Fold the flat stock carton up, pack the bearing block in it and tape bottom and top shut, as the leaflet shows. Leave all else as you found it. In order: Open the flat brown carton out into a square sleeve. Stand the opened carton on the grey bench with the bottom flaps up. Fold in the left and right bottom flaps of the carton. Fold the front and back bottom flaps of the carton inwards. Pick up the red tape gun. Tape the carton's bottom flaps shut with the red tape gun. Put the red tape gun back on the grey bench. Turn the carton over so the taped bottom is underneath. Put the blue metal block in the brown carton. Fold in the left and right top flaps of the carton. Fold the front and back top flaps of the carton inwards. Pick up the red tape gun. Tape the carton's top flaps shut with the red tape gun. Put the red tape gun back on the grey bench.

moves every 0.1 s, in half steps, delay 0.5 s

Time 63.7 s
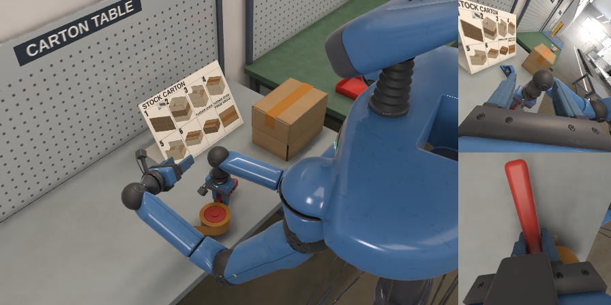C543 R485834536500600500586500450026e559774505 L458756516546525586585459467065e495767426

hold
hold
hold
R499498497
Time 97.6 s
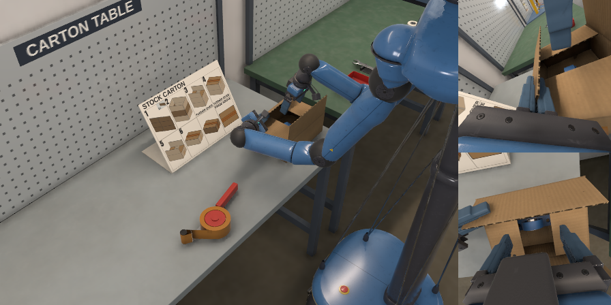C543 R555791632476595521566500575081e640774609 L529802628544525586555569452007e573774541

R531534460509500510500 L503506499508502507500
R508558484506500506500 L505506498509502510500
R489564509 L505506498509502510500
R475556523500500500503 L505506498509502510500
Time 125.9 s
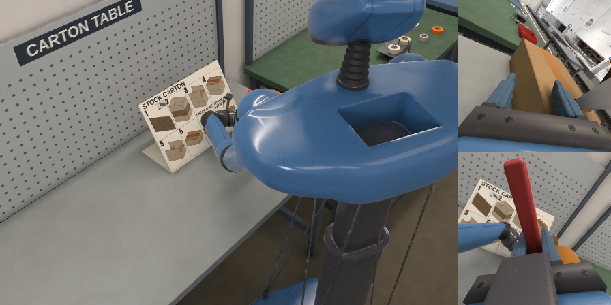C543 R517766602424499565551437559026e620804524 L526812641589521540545457422067e498781544

R477510481502500494500
R477508481503500497500
R479506482506500496500
R479508482508500494500
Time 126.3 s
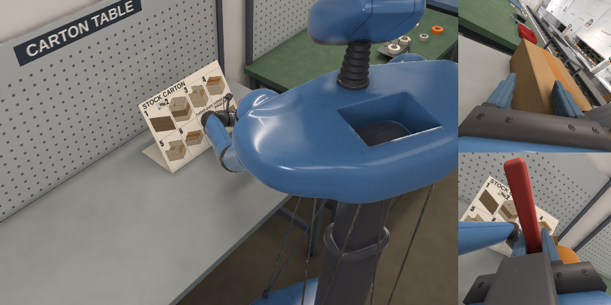C543 R511769595424499565547430554026e620804524 L526812641589521540545457422067e498781544

R481512483506500494500
R486518487506498494500
R490522492
R492528497503500497500
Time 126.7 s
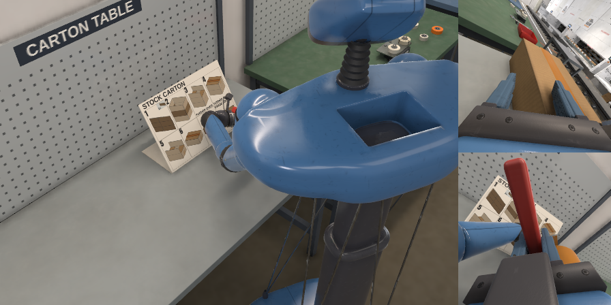C543 R506771589424500565545427552026e618804525 L526812641589521540545457422067e498781544

R497528501503500497500
R504518508503500497500
R507506515
R511500518503500497500
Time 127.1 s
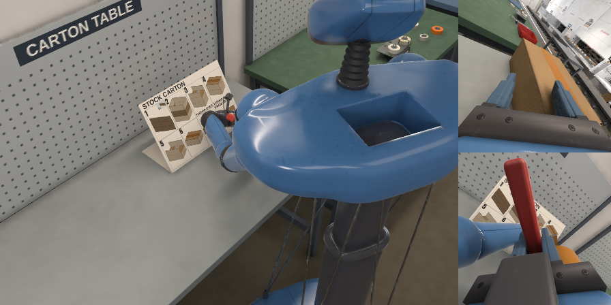C543 R503774585424500564542424549026e618804525 L526812641589521540545457422067e498781544

R511502517
R509510511504502495500
R505522510
R503530510
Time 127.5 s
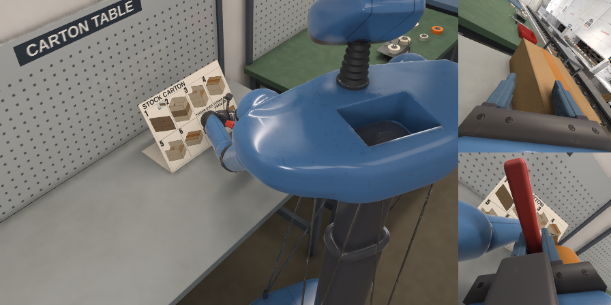C543 R503778585424500565541422548026e620804524 L526812641589521540545457422067e498781544

R503530510
R503530510
R503526510506500496500
R507514511501500498500
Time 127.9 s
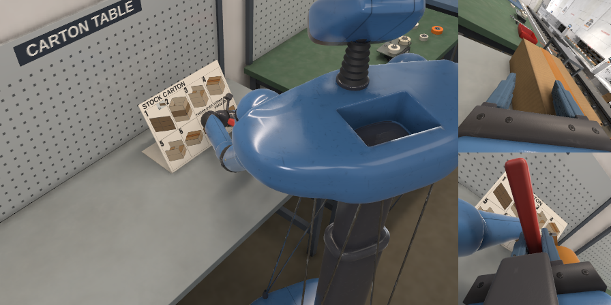C543 R504779587424500564541423548026e621804524 L526812641589521540546457422067e498781544

R510498514495502502500
R516486522489502509500
R521480531483500513500
R526474534480500516500
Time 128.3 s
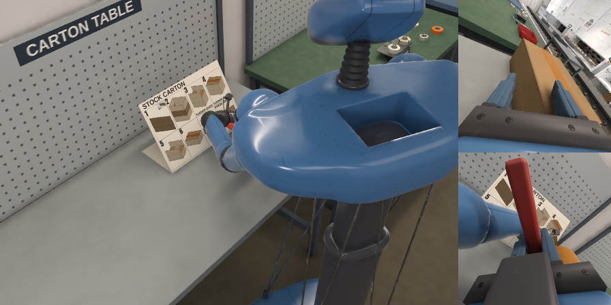C543 R504785587423500564541423549026e622804523 L526812641589521540545457422067e498781544

R526472534481502517500 L503524499501500509500
R517484523490502509500
R505494510
hold
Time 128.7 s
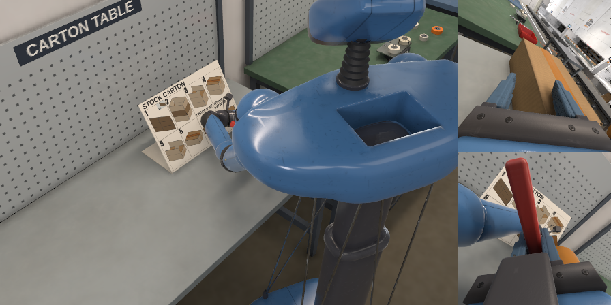C543 R507784590424500565546430555026e623804523 L526812641589521540545457422067e498781544

hold
R496478501497500503500 L503522499
R492452497488500511500 L503516499
R506430513482500515500 L503508499
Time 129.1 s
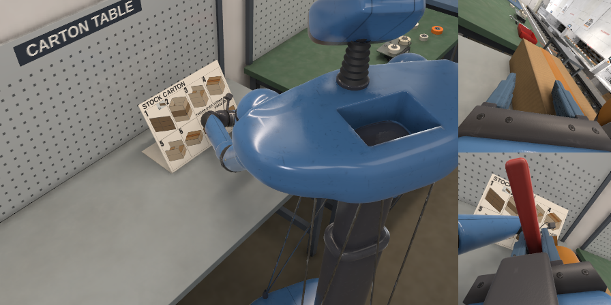C543 R511779595424500565554444563026e623804522 L526812641589521540545458422067e498781544

R524418534479500518500 L503498499
R537416547481500519500 L503490499501500504514
R544424551481500517500 L503482499
R552438556484500516500 L503484499
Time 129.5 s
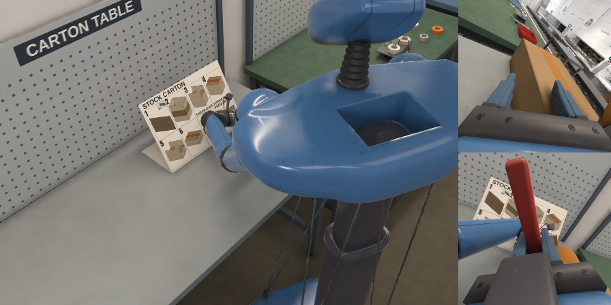C543 R510774595424500565556449566026e621804523 L526812641589522540546458422067e498781544

R557454562487502514500 L501488498
R562468572487502512500 L501494498500500500497
R566478578488500511500
R568482579488500511500
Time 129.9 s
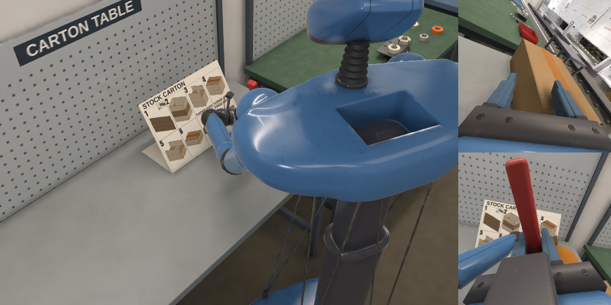C543 R518757604424500564561469573026e614804527 L526810641588524540547459422066e498783542

R566484578488502511500
R563488575486502510500 L501496498
R557494567482502509500 L499492496
R540508544471502509500 L496484492
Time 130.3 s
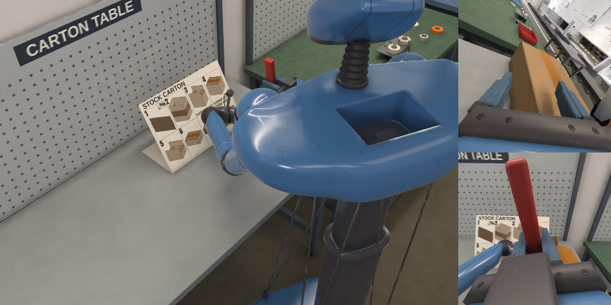C543 R531749619423500564563484576026e611803534 L526808641588524540547459422079e499783542

R521526520461502508500 L493472489
R501542496450502504500 L489462482501500498500
R488554481444502504500 L488456479501500496500
R481560474442508503500 L486452478
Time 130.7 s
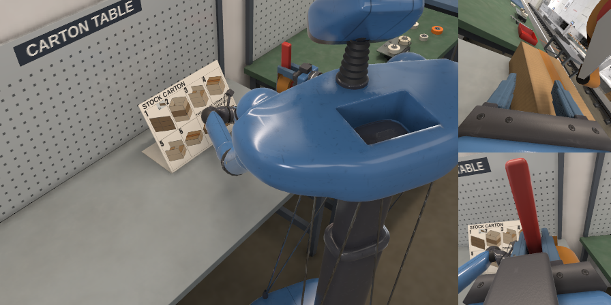C543 R545747636424502565564498576026e610802544 L526808641588524540547459422066e499783542

R482560473441512501500 L488450479501502498500
R484560473441516501500 L488452479501502498500
R486560474441518499500 L488452481
R486560474444522497500 L488452479501500498500
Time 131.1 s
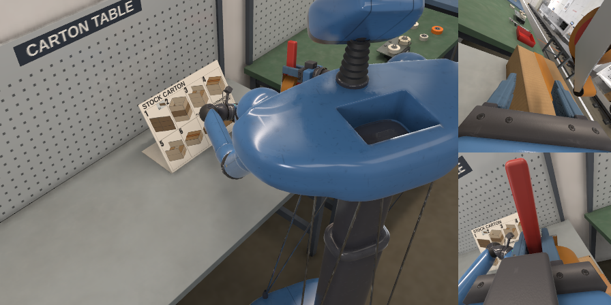C543 R546756637424522561565529570026e609801548 L524800638589523540547459422066e498786538

R486558474444528497500 L490452480
R486556474446532496500 L488454479
R488556473449534495500 L488454481
R490556473452538492500 L488454479500502500500
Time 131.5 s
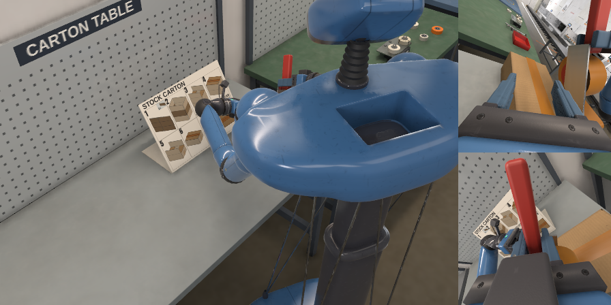C543 R542772631432551553572558538026e606800549 L521788633589522540546459421066e497787536

R490556473455542491500 L488452479499502502500
R488554473458544492500 L488454481499500502500
R488554473461546491500 L489454482499500502500
R490552473462548489500 L490454480499500502500
